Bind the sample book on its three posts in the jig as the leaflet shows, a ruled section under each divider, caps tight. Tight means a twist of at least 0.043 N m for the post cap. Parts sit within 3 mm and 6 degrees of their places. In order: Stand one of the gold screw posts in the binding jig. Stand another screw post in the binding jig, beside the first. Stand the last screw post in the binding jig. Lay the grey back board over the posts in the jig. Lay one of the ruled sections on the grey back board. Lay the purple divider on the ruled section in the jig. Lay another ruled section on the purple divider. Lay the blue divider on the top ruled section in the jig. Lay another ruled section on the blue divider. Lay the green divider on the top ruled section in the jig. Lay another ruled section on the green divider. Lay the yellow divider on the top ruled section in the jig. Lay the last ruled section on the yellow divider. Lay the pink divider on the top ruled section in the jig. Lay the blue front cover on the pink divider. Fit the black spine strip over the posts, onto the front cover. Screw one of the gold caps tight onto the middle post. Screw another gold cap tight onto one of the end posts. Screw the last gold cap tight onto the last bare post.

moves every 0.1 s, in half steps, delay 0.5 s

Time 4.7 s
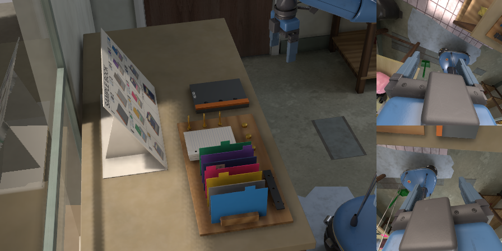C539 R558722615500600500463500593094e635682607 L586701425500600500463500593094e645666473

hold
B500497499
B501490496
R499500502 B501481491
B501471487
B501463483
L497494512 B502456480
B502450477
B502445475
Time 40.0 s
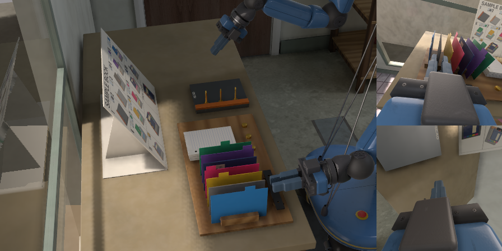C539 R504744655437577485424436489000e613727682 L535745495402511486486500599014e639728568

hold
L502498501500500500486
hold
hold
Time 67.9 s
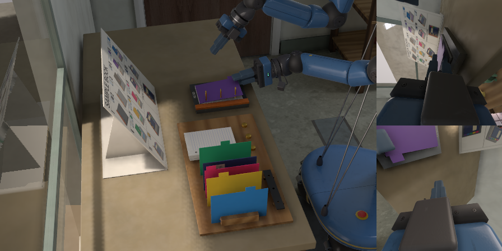C539 R503744657438577485424436489000e613727682 L520759633403513477513599502012e633727594

R499500483 L511480470503502482500
R498500466 L512472447506500475540
R497500447 L508468425505500468540
R497500432 L503468411507500462540
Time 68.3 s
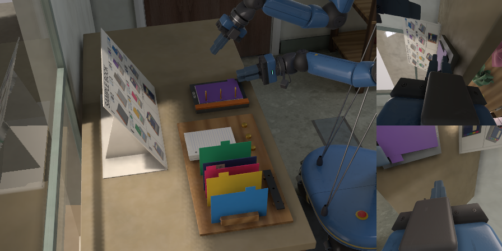C539 R503744657437577485424436489000e613727682 L524758638402514486514599501012e636728592

R498502424 L492478408508500459540
R497504420 L480488406507500456538
R495502419 L473496408506500458500
R493502419 L469500407506500458500
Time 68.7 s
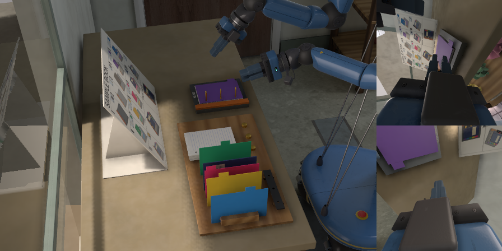C539 R503745651438577486424436489000e612727681 L527754630405529488529596503012e642729586

R493504419 L467502407506500458500
R493504419 L470502405508500461500
R494504417 L470502405508500461500
R491504418 L467500407506500460500
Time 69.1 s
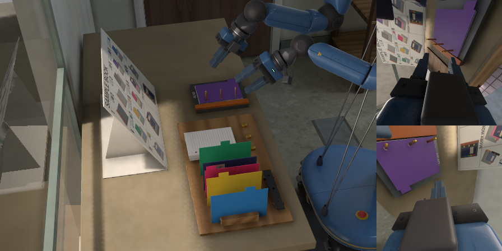C539 R502745634437577486424436489000e608725676 L524749609419558490558581507058e644730582

R489506419 L467500407506498458500
R489508419 L468502405506498458500
R487510419 L470500405506500460500
R486510421 L469500407505500462500
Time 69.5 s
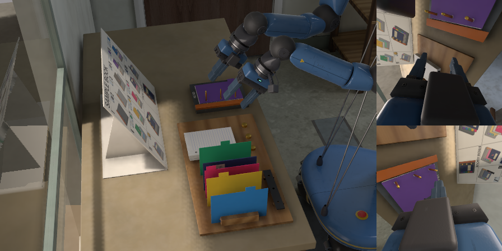C539 R500746616437577486424436489000e602722667 L517750588441580495580559511060e629728583

R489512426 L472502412505498464500
R490514430 L474504419505498468500
R492516443 L481512432503500476500
R496520457 L487520446502500486500
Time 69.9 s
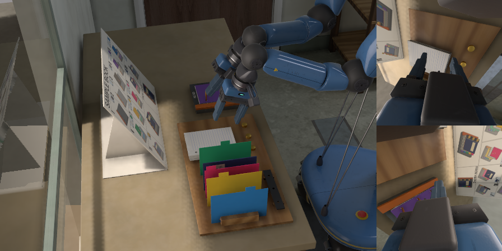C539 R497748598437577486424436489000e596716657 L509750567469595499594531513060e606719577

R499520468 L493524460500500494500
R501516477 L496522470
R500514485 L497518480
R501510490 L498512487
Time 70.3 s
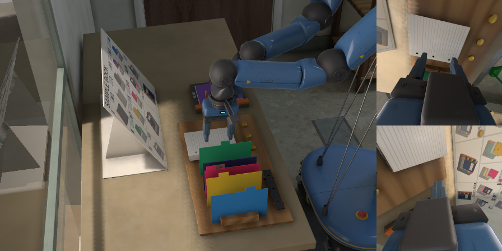C539 R494751581437577486424436489000e590707646 L502751548495600503599505514060e585703566

L498506493
R501500498
hold
hold
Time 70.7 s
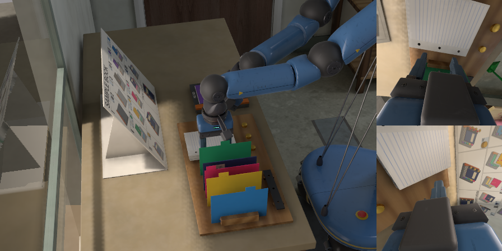C539 R493756575437577486424436489000e586701640 L501757539500600503599499514060e578693560

hold
hold
R500506500 L499506502
R500510500 L499512502
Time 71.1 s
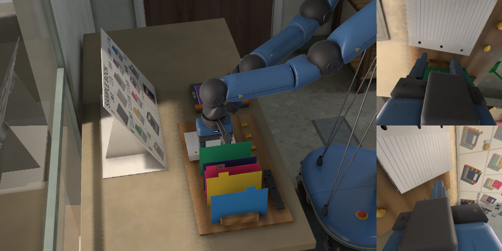C539 R493757574437577486424436489000e586700639 L500758538500600503599500514060e577691559

R499510498 L499512502
R501508496 L499508504
R502504494 L498502506
R502502492 L500500508
R503498490 L499500510
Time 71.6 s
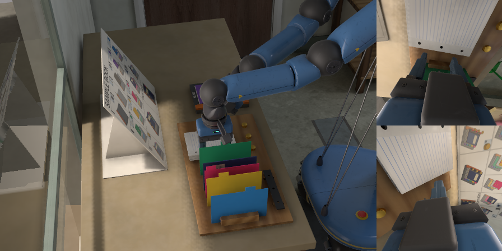C539 R493758574438577486424436489000e586699638 L500759538500600503599500514060e577691559

R502498492 L499500510
R502498492
hold
hold
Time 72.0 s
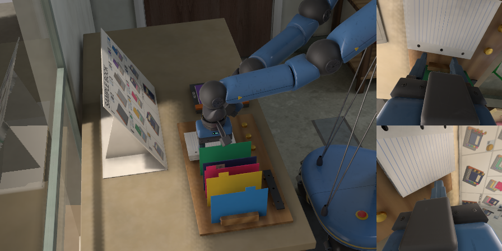C539 R493759573437577486424436489000e585698637 L500760539500600503599500514060e576691559

R502488499 L500488515
R503476505 L500478521
R503468518 L501472532
R507468531 L503470545
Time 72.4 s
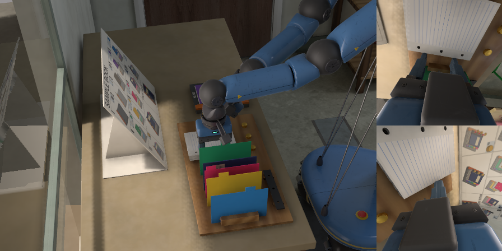C539 R493759572437577487424436489000e584697636 L500761540500600502599500514060e576691560

R511476547 L506476562
R513482560 L509484576
R514484573 L512486587
R515484582 L513484596
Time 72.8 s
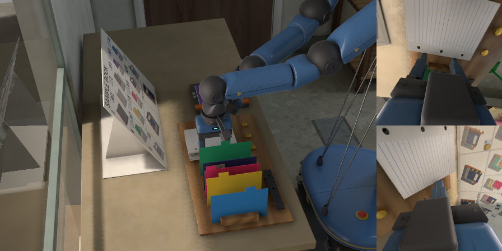C539 R493756574437577487424436489000e585699638 L500758542500600502599500515060e577692561

R516484586 L514484600
R517486589 L513484602
R515490588 L513488602
R515494588 L513492602
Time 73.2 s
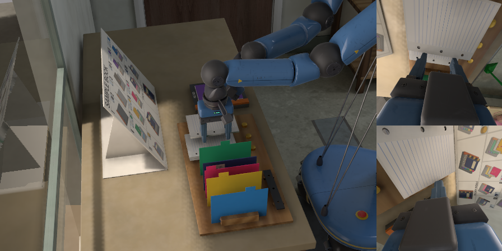C539 R496752587437577487424436489000e590708647 L502753554500600502599500514060e580698567

R514496586 L512496600
R513500581 L511500595
R512502570 L510502586
R509504559 L507502573
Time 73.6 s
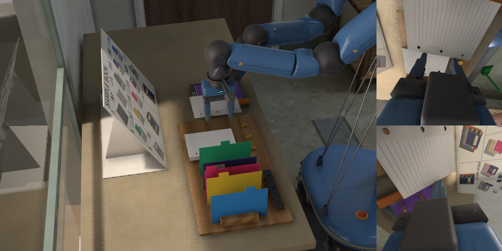C539 R499749607437577486424436489000e598718660 L505750575500600502599500515060e584703576

R505504545 L503504559
R503504532 L501504546
R500504521 L498502535
R500502513 L498502527
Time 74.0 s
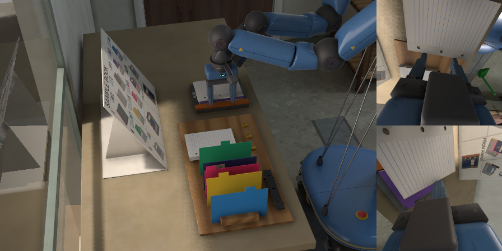C539 R502749627437577486424436489000e605724671 L508750594500600502599500515060e587706585

R501500502 L499500516504502501500
hold
hold
hold
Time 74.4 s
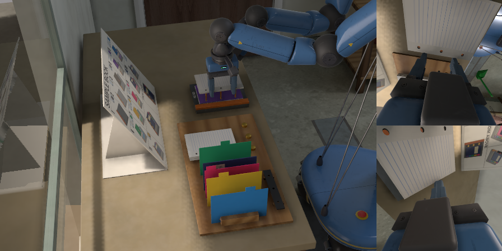C539 R503750637437577486424436489000e610726676 L509751605500600502599500515060e587705590

R502498494
L500498508
hold
hold
R502500492498500501500 L500500506
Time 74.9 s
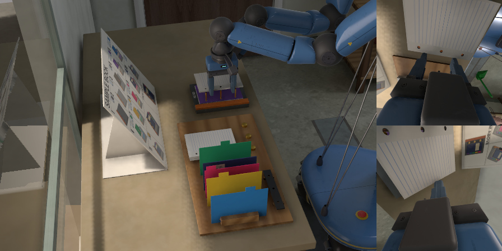C539 R503750639437577487424436489000e610726677 L509751606500600502599500515060e587705591

R502504492 L500502506
R502506492 L500504506
R502506494 L498506508
R502506494 L498508508
R502508494 L500508508502502501500
R502510492 L500510506
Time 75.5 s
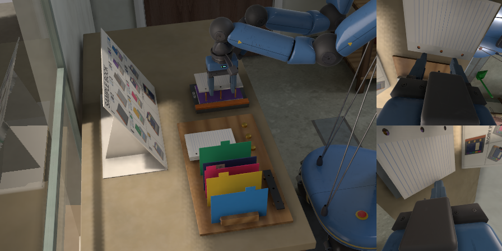C539 R503751639437577487424436489000e611726677 L509752606500600502599500515060e587705591

R502514492 L498512506
R502518494 L498516508
R502520494 L500520508
R502520494 L500520508
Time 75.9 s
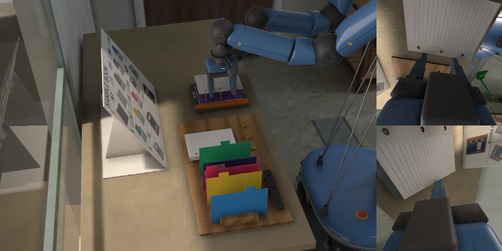C539 R503752639437576487424436489000e611726677 L509754607500600502599500514060e587705591

R502520492 L500520506
R502518492 L500518506
R502514492 L500514506
R502508494 L500508508
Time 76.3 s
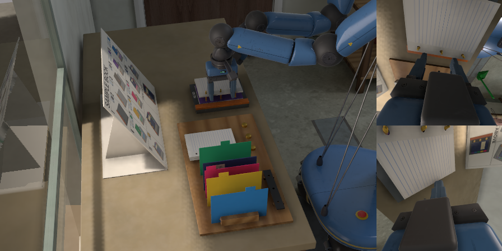C539 R503756639437576487424436489000e612727677 L509757607500600502599500514060e587705591

hold
hold
R501498498 L499498502
R499496504 L501496496
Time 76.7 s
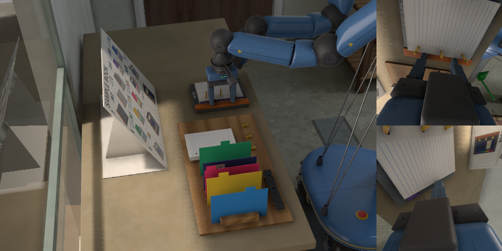C539 R503760639437576487424436489000e613727678 L509762606500600502599500514060e588706591

R498492512 L503490490
R498486520 L506484487
R497472532 L508466486502500501500
R497458545 L514452481503498503460
R503448553 L520452466506492508460
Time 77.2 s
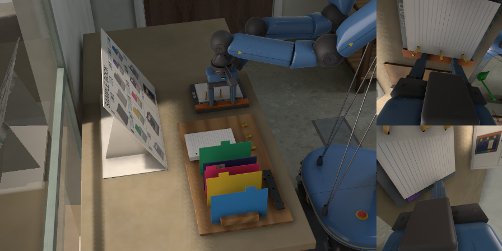C539 R503761639437576487424436489000e613727678 L509762607500600502599500514060e588706591

R506442556 L527460450512484516460
R505452545 L533468431520474525461
R505468531 L540476414524466532500
R502484513 L544480409527464535500
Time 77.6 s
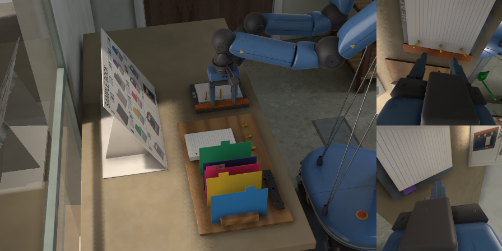C539 R502758643437576486424435490000e613727679 L510758604499600503599500514060e589707589

R501494504 L544480409527462535500
L543480406527462535500
L541480404527462537500
L538482401527462537500
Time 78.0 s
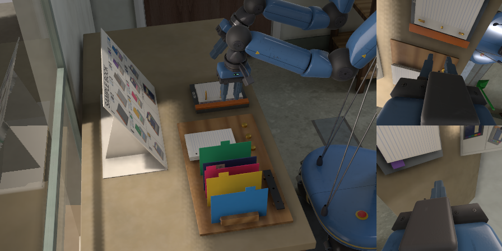C539 R503746655437576486424435490000e613727682 L515749593486598512596510526024e600716582

L535486398527464537500
L530492394525464537500
L524496390525464535500
L520498389525464535500
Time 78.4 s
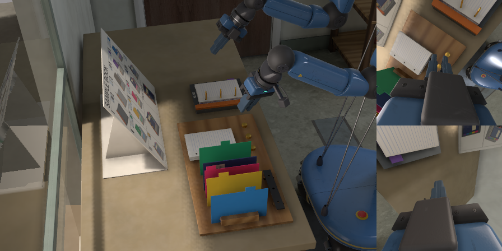C539 R503744657437576486424435490000e613727682 L525744573456587523579526555014e622726574

L517500388524466532500
L513506387522466532500
L509508386522466532500
L505510387522468530500
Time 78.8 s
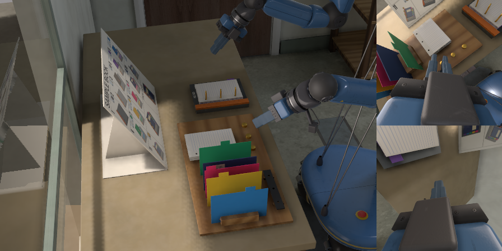C539 R503744657437576486424435490000e613727682 L532741550428565523552530580014e640729575

L502512388521470527500
L501514398518474524500
L500512415515478521500
R500500500 L500508435510482515500
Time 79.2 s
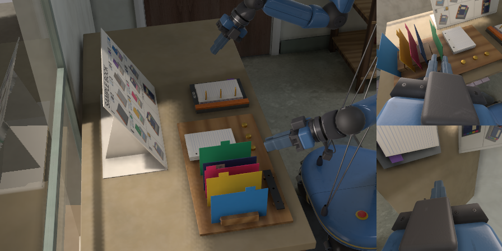C539 R503744657437576486424435490000e613727682 L536741525410541512523523595014e644729575

L499506454507488511500
L499502468506492508500
L499502481505494506500
L500502492
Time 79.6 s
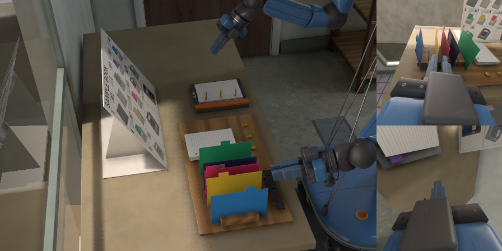C539 R503744657437576486424435490000e613727682 L537743501402521496498509600014e640729569

L501500498
hold
hold
hold
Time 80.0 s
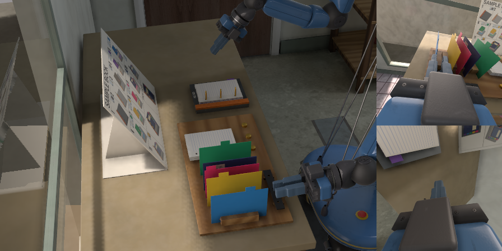C539 R503744657437576486424435490000e613727682 L537745489402512487487501599014e638728564

L482502499
L464504495
L460504494
L466504496
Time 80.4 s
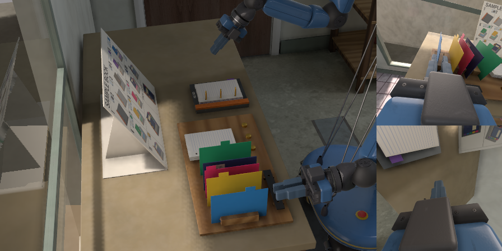C539 R503744657437576486424435490000e613727682 L537745488402511486486500599014e637727563

L482502499
hold
hold
L500498500500500500486
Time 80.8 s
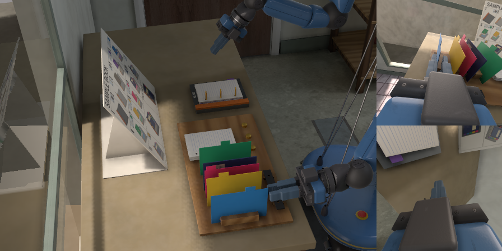C539 R503744657437576486424435490000e613727682 L531746488402511486486500599014e635727561

hold
L500500500
hold
hold
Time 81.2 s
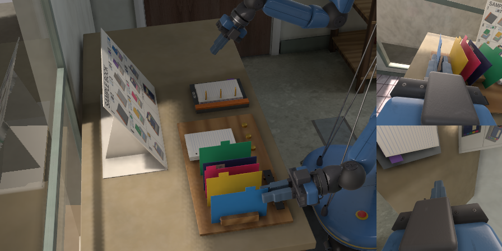C539 R503744657437576486424435490000e613727682 L528746487402511486486500599014e633726559

hold
hold
L502480501
L502456501
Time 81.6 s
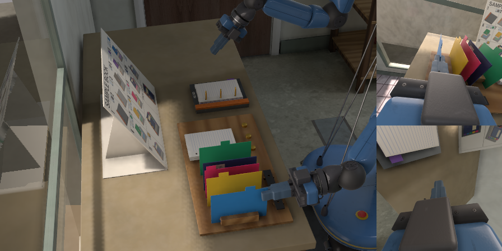C539 R503745657437576486424435490000e613727682 L528746487402511486486500599001e633726559

L502430501
L502412501
L504398501
L504392501
L502394501
L501400504498500501500
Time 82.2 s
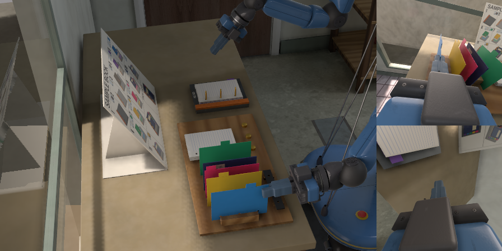C539 R503745656437576486424436490000e613727682 L528741487402511486486500599000e633726560

L500414521492500500500
L496432543487502496500
L490454568479502494500
L486474590469502491500
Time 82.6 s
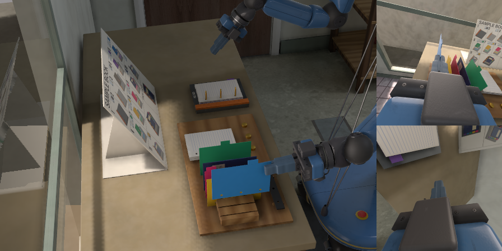C539 R503744657437576486424435490000e613727682 L529720488402511486486500599000e633726560

L482490601465504490500
L484498604466504488500
L483504606464504487500
L483506606464504489500
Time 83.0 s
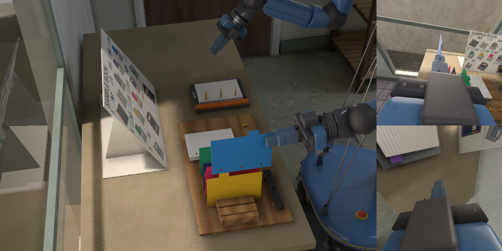C539 R503744657437576486424435490000e613727682 L529701492402512486486506599000e632726559

L485508606464504489500
L486510604465502490500
L486516604465504490500
L488524603465504490500
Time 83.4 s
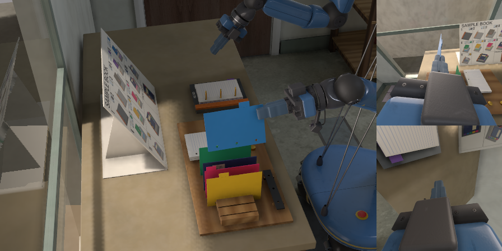C539 R503745657437576486424435490000e613727682 L525698514403516484490531594000e635728569

L493534600466504488500
L498540598467504490500
L501548594469506491500
L504554593471506491500
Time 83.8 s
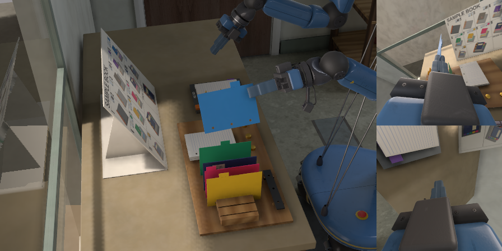C539 R503744657437576486424435490000e613727682 L522700537404519481495557582000e641729577

L504556591471506493500
L502556590472506496500
L501554588473504498500
L500556590473504500500
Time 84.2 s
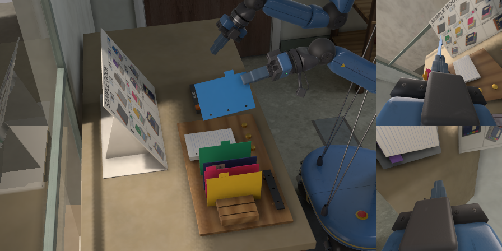C539 R503744657437576486424435490000e613727682 L521707560405521478502576564000e648730580

L500556590472504502500
L498556589472502504500
L497554589473502507500
L497556589475504507500
